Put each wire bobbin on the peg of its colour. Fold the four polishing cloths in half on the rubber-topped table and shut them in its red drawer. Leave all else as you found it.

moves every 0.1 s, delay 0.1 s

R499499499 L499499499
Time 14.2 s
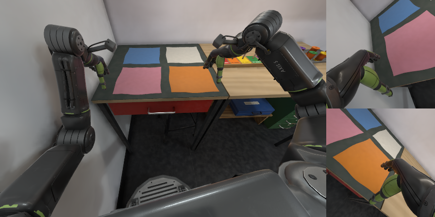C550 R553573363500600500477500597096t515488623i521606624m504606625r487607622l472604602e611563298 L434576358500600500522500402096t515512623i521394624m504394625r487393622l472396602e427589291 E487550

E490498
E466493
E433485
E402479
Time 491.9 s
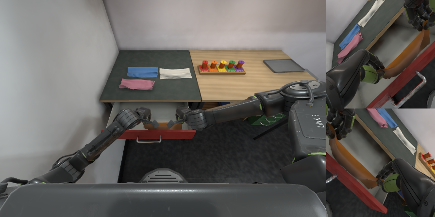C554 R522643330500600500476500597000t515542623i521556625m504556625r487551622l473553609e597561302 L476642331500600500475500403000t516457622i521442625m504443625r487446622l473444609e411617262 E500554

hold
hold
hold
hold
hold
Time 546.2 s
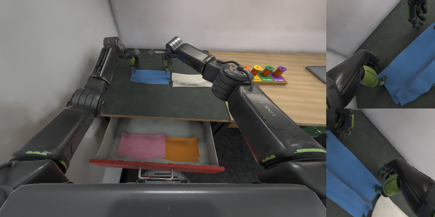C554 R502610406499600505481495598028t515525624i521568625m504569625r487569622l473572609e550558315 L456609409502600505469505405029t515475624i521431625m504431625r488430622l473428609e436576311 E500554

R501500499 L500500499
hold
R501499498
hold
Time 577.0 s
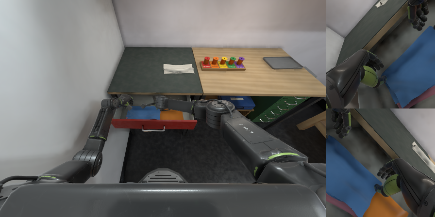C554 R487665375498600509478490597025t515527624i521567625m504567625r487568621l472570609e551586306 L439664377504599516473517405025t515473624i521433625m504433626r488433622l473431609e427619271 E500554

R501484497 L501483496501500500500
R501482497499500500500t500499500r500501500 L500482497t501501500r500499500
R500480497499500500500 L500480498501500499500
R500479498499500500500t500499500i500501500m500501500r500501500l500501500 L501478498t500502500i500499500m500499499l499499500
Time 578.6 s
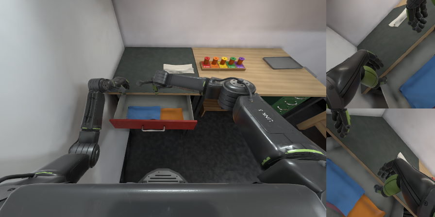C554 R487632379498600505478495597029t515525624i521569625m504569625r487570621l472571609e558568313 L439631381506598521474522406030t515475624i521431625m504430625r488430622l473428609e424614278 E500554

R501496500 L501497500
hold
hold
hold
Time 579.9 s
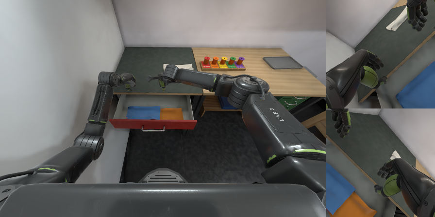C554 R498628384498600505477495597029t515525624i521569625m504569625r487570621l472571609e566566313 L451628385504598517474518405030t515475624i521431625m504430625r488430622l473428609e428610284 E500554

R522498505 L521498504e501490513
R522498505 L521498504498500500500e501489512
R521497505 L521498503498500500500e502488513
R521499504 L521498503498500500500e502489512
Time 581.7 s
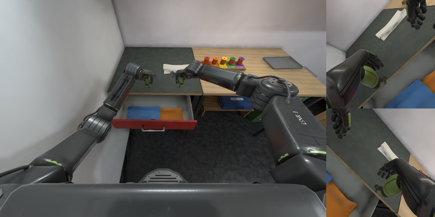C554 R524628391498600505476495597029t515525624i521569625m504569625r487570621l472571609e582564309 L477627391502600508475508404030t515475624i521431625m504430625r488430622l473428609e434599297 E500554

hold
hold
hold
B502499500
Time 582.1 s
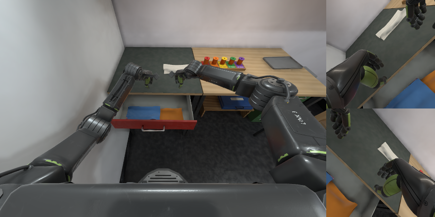C554 R524628391498600505476495597029t515525624i521569625m504569625r487570621l472571609e581565309 L476627390502600508475508404030t515475624i521431625m504430625r488430622l473428609e434599297 E500554

B508497500
B516494499
B524491499
B531488499
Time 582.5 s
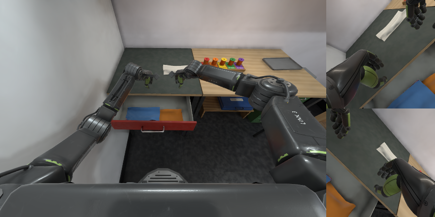C554 R524628392499600505476495597029t515525624i521569625m504569625r487570621l472571609e582565310 L477627391502600508475509404030t515475624i521431625m504430625r488430622l473428609e435599299 E500554

B538485498
B543483498
B547481498
L500499499 B549480498
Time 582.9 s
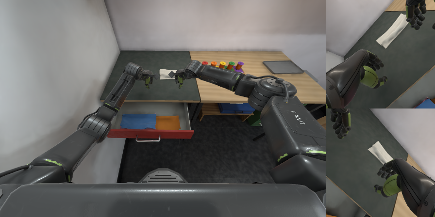C554 R524628391499600505476495597029t515525624i521569625m504569625r487570621l472571609e581565309 L477627391502600508475508404030t515475624i521431625m504430625r488430622l473428609e435599298 E500554

B550480497
B549481497
B548482498
B545483498
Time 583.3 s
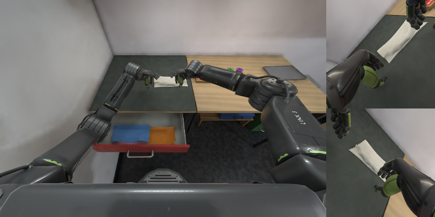C554 R524628391498600505476495597029t515525624i521569625m504569625r487570621l472571609e581565308 L476627390502600508475508404030t515475624i521431625m504430625r488430622l473428609e434599297 E500554

B540484498
B534486498
B527489499
B519492499
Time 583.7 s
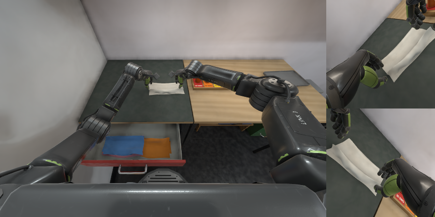C555 R524628390498600504476495597029t515525624i521569625m504569625r487570621l472571609e581564308 L476627390502600508475508404030t515475624i521431625m504430625r488430622l473428609e434599296 E500554

B512495500
hold
hold
hold
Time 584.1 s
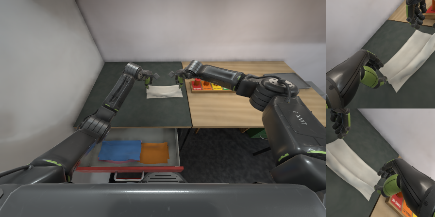C555 R523628390498600505476495597029t515525624i521569625m504569625r487570621l472571609e581564308 L476627390501600508475508404030t515475624i521431625m504430625r488430622l473428609e433600296 E500554

hold
hold
hold
hold
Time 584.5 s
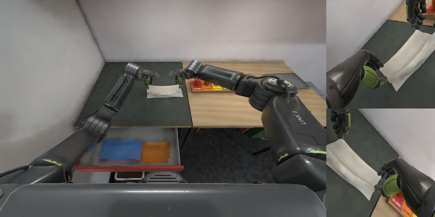C554 R524628391499600505476495597029t515525624i521569625m504569625r487570621l472571609e581565309 L477627391502600508475508404030t515475624i521431625m504430625r488430622l473428609e434599298 E500554

hold
hold
hold
R500500500 L500500500
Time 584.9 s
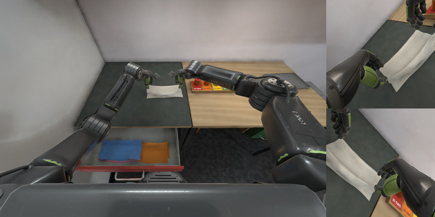C554 R524628391498600505476495597029t515525624i521569625m504569625r487570621l472571609e581565309 L477627390502600508475508404030t515475624i521431625m504430625r488430622l473428609e434599297 E500554

R500502503 L500502503
R500505507 L500504507
R500507511t500499500m500501500l500501500 L500507510499500500500t500501500i500499500
R500509514501500500500 L501509513
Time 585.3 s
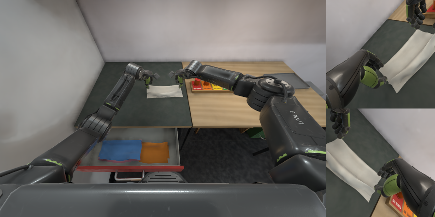C554 R524629392498600505476495597029t515525624i521569625m504569625r487570621l472571609e579565309 L477628392502600508475508404030t515475624i521431625m504430625r488430622l473428609e435599298 E500554

R500510515 L501510514
R500510514 L500510513500500500500
R500509513 L500510512
R500509511 L501508510500500500500
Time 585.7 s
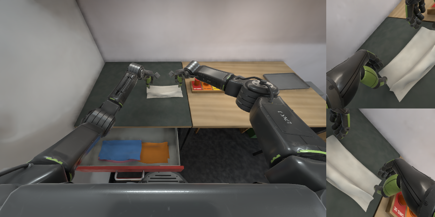C554 R524634400498600505476495597030t515524624i521569625m504570625r487570621l472572609e572568311 L477634398501600506475506403031t515476624i521430625m504430625r488430622l473428609e440594302 E500554

R500509507 L501508507499500500500
R500508504500500499500 L500508504
R500508503 L500507502
R500506501500500500500 L500506500500500500500
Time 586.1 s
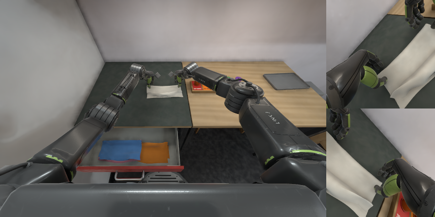C554 R524639404499600505476495597030t515524624i521569625m504570625r487570621l472572609e563571312 L477638403501600505474505403031t515476624i521430625m504430625r488430622l473428609e444590305 E500554

R500504499 L500504500
R500503498 L500503499
R500503497 L500502498
R500502497 L500503498
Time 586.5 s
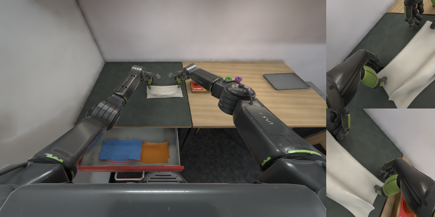C554 R524642405499600504476495597030t515524624i521569625m504570625r487570621l472572609e559573311 L478641403502600504474505403031t515476624i521430625m504430625r488430622l473428609e446588305 E500554

R499502497 L500503498
R500502497 L500502498
R500502497 L499501498
L499501498
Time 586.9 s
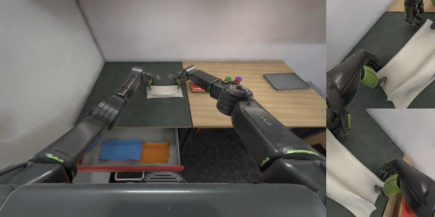C554 R524644405499600505476495597030t515524624i521569625m504570625r487570621l472572609e558574311 L478643403501600505474505403031t515476624i521430625m504430625r488430622l473428609e446588305 E500554

R500501498
R500501498t501499501
hold
Lt500500501
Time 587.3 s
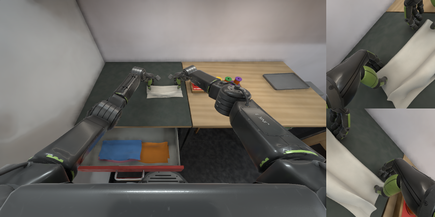C554 R524644406499600505476495597030t514524624i521569625m504570625r487570621l472572609e557574312 L478643404502600505474505403031t515476624i521430625m504430625r488430622l473428609e447588306 E500554

hold
Rt501501500r500496500l500496500 Lr500503500l500503500
Rt501506499i500498500m500498500r500495500l500494500 Lt500495499i500503500m500502500r500506500l500506500
Rt500503500i500496500m500496500r500497500l500497500 Lt500496500i500504500m500504500r500503500l500503500
Rt501505499i500499500m500499500r500498500l500497500 Lt500494499i500501500m500501500r500503500l500503500
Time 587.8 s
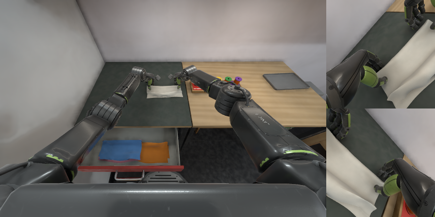C554 R524644406499600504476495597028t515525624i521568625m504569625r487566621l472568609e557574312 L478643404501600505474505403029t515475625i521432625m504431625r488434622l472432609e447588306 E500554

Rt500502500i500498500m500498500r500501500l500501500 Lt500497500i500502500m500502500r500499500l500499500
Rt501506499i500498500r500496500l500496500 L500502498t500494499i500502500m500502500r500504500l500504500
Rt500503500i500497500m500496500r500499500l500499500 Lt500497500i500503500m500503500r500501500l500501500
Rt501505500i500499500m500499500r500496500l500496500 Lt500494499i500501500m500501500r500504499l500504500
Rt500502500i500499500m500498500r500501500l500501500 Lt501489497i500504499m500502499
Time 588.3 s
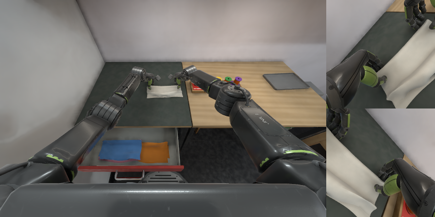C554 R524644405499600504476495597023t515527624i521565625m504566625r487563622l472565609e557574312 L478643404501600505474505403023t515473625i521435625m504435625r488437622l473435609e447588306 E500554

Rt501506499i500497500r500496500l500496500 Lt502484495i500507498m500504498r500503500l500503500
Rt501504500m500497500r500499500l501500500
Rt501506499i500499500m500499500r500496500l500497500 Lt501492498i500504499
Rt500501500r501500500l500500499 Lr500501500l500501500
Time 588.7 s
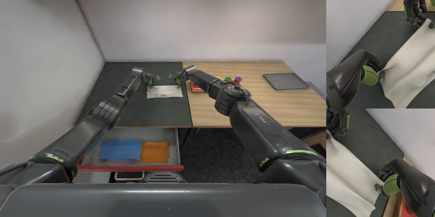C554 R524644405499600504476496597020t515528624i521562625m504564625r487561622l472563610e557574312 L478644404501600504474505403005t516459621i521441624m504438624r488439622l473438609e447588306 E500554

Rt501508498i500497499m500498499r500496500l500496500 Li500501500
Rt500501500i499500500m500499500r500501500l500501500 Lt500498500i500502500m500502501r500502500l500502500
Rt501506499i500498500m500499500r500498500l500497500
Rt501510497i500497499m500498499 Lt500497499i500503499r500502500
Rt502515496i500493498m500496499r500498500 Li500504499m501502499r500502500l500502500
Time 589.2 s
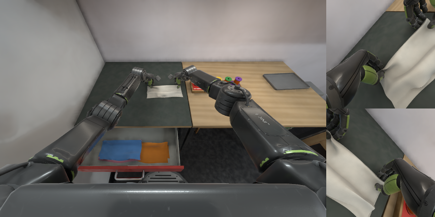C554 R524644405499600504476495597016t515531624i521561625m504562625r487559622l472562609e557574312 L478643404501600505474505403002t516457621i521441624m504440624r488441622l473439609e447588306 E500554

Rr500498500
Lt500498500
Ri500496499m500498499r500498500l500498500 Lm500501500
Lr500501500
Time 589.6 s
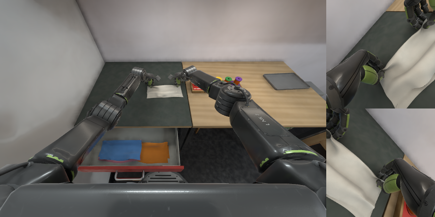C554 R524645405499600505476495597002t516541622i521557624m504559624r488557622l472559609e557574311 L478643403502600505474505403000t516457621i521442624m505441624r488443622l473441609e447588305 E500554

Rt500503500i500497500m500498500 Ll500501500
Rt500501500i500498500m500499500r500499500 Lt500500501i500502499
Rt499500500r500499500l500499500 Lt500502501i500501500m500500501r500501500
Rt499499500m500499500r500498500l500498500 Lt499503501
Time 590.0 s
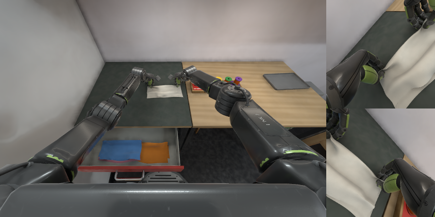C554 R524644405499600505476495597001t516541622i521557625m504558624r488555622l472557609e557574311 L478643403501600505474505403000t516457622i521441624m504442624r488444622l473442609e446588306 E500554

Rt499498501i500499500 Lt499504501i500500501m500499501l500501500
Rt499497501 Lt499504501r500501500
Rt499496501i500501500 Lt500504501
Rt499496501
Lt500504501
Li500499500
Rt499496502m500501501 Lt500504502
hold
Rt500500501i500498500m500499500 Lt500500501i500502500m500501500
Rt500505498i500495499m500497499r500499500 Lt500495498i500505498m500502499l500501500
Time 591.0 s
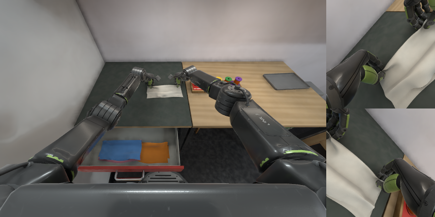C554 R524644405499600505476495597003t516540623i521558625m504559625r488554622l472555609e557574311 L478643404501600505474505403005t515460623i521440625m504441625r488445622l473443609e447588306 E500554

Rt501509496i499493498m500496498l500499500 Lt501490497i500507498m500504499r500501500
Rt500507498i499494499r500498500
Rt501509497i499494498m501496499r500499500 Lt501492497
Lt501492497i499506498m500503499r500501500l500501500
Rt501510496i500493497r500499500l500499500
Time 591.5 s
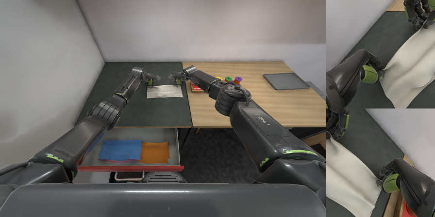C554 R524644405499600505476495597001t515541623i521556625m504557625r488552622l472555609e557574311 L478643403501600505474505403000t516457622i521442625m504443625r488446622l473444609e447588306 E500554

Ri500493498
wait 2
L499499498
R500498496m500496498 L499498498
R500495496 L499496497501500500500
R501493496501500500500 L500493496502500500500
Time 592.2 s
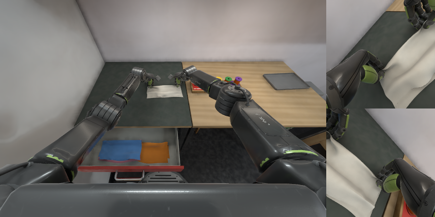C554 R524644405499600505476495597000t516541623i521556625m505556625r488551622l472554609e558574311 L478643403502600505474505403000t515457622i521443625m504444625r488447622l473445609e446588305 E500554

R500491495502500500500 L500491496502500499500
R500490494502500500500 L499490495502500499500
R500489494502500501500 L499490495503500500500
R500489494502500501500 L500490495503500500500
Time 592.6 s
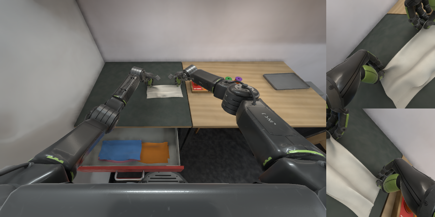C554 R524642404499600506476494597000t516541623i521556625m504556625r488551622l472554609e563572311 L478641402502600507475507404000t515457622i521443625m504443625r488447622l473445609e443592303 E500554

R500489494502500501500 L500490495502500499500
R500490494502500501500 L500490495502500499500
R500491494502500500500 L500491494502500499500
R500491494502500500500 L499491495502500499500
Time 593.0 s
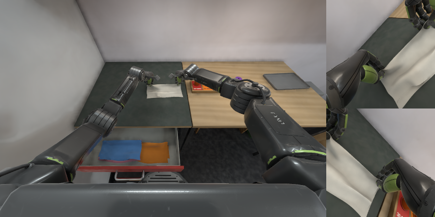C554 R524637402497599510476490597000t515541623i521556625m504556625r488551622l472554609e570570311 L478637401503599511475512404000t515457622i521443625m504443625r488447622l473445609e441595301 E500554

R500493496 L499494496
R500496497 L500496498501500500500
hold
hold
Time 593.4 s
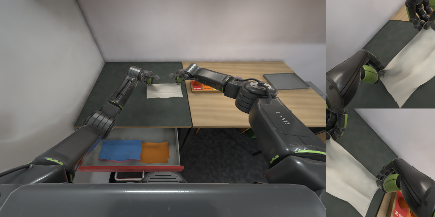C554 R524635401497599511477488596000t515541623i521556625m504556625r488551622l472554609e573569310 L477634400504599513475514404000t515457622i521443625m504443625r488447622l473445609e439597300 E500554

hold
L500498498
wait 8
R500497498 L500497498
R500495497501500500500 L500495497
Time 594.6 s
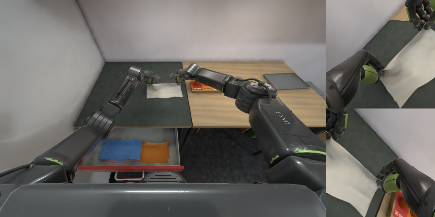C554 R524635401497599511476488596000t515541623i521556625m504556625r488551622l472554609e573569310 L478634400504599514475514404000t515457622i521443625m504443625r488447622l473445609e439597300 E500554

R500491495 L499492496501500500500
R500488493501500500500 L499489494
R500486492 L500486493502500499500
R500485491501500501500 L499484492
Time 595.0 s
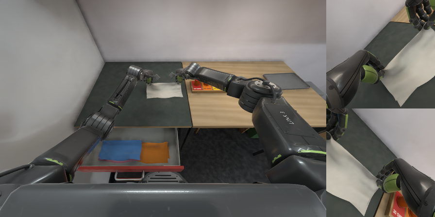C554 R524633400497599512476487596000t515541623i521556625m504556625r488551622l472554609e576567310 L477632399504599514475515404000t515457622i521443625m504443625r488447622l473445609e438598299 E500554

R500483491502500501500 L499484492501500500500
R500484491 L500484492502500500500
R500484491 L500485492
R499484491 L499485492e490496502
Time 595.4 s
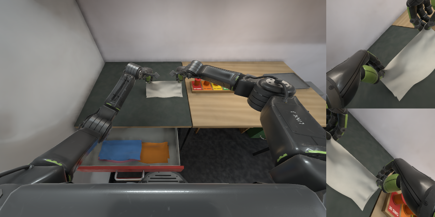C554 R524626397497599515477485596000t515541623i521556625m504556625r488551622l472554609e581565309 L477625396504598517475518405000t515457622i521443625m504443625r488447622l473445609e435599297 E500554

R499484491 L499485492501500500500e486493503
R499485490 L499485493e490494502
R500484491 L500484493
R500485492 L500485493500500499500
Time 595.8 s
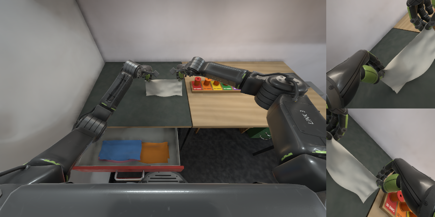C554 R524620393497599514476485596000t515541623i521556625m504556625r488551622l472554609e585561308 L477619393504598519475519405000t515457622i521443625m504443625r488447622l473445609e430598298 E500554

R500487493 L500487494
R500488494 L500489494
R499489495 L500489495
R499489495 L500489496
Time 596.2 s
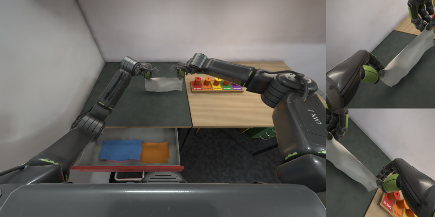C554 R524614391497599514477485596000t515541623i521555625m504556625r488551622l472554609e587559307 L477614391505598519475520405000t515457622i521443625m504443625r488447622l473445609e429598298 E500554

R500490495 L499490496
R500491496 L500491497
R500494497 L500494497
R500496498 L500496498
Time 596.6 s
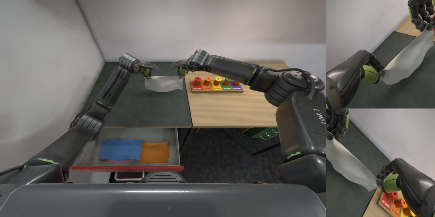C554 R524610389496599514476485596000t515541623i521555625m504556625r488551622l472554609e589557307 L477609389505598519475520405000t515457622i521443625m504443625r488447622l473445609e429597298 E500554

R499498498
hold
hold
hold
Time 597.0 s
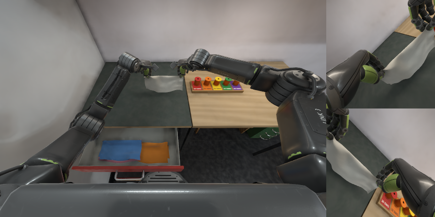C554 R524609389497599514477485596000t515541623i521555625m504556625r488551622l472554609e589556307 L477609389505598519475519405000t515457622i521443625m504443625r488447622l473445609e429596299 E500554

hold
B497501500
B489504500
L499498497501500500500 B477508500
